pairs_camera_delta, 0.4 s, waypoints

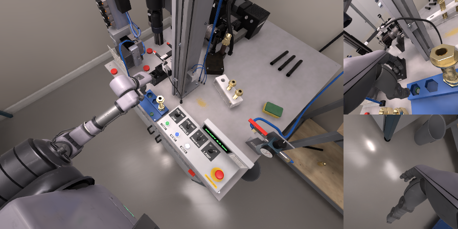R 221 796 808, -28 86 43, 51 -24 83, 96, tips 15 -12 123, 26 106 124, 5 106 125, -16 106 122, -40 102 103. L -127 -148 781, 4 23 97, -56 81 -17, 55, tips 15 -12 124, 24 -82 125, 5 -82 125, -11 -40 66, -27 -38 60. Base. Head 40 68. Camera 1635, 0 -37 -93

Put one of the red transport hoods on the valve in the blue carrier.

R: position x=+0 y=+0 z=+0 thumb thumb_x=+0 thumb_y=+0 thumb_z=+0 index index_x=+0 index_y=+0 index_z=+0 middle middle_x=+0 middle_y=+0 middle_z=+0 ring ring_x=+0 ring_y=+0 ring_z=+0 little little_x=+0 little_y=+0 little_z=+0 | L: position x=+0 y=+0 z=+0 grip=+13 thumb thumb_x=+0 thumb_y=+23 thumb_z=+0 index index_x=+2 index_y=-22 index_z=+0 middle middle_x=+0 middle_y=+38 middle_z=-45 ring ring_x=+0 ring_y=+0 ring_z=+0 little little_x=+0 little_y=+0 little_z=+0 | base forward=+0 left=+0 turn_left=+0.0 | head pan=-0.2 tilt=-0.1
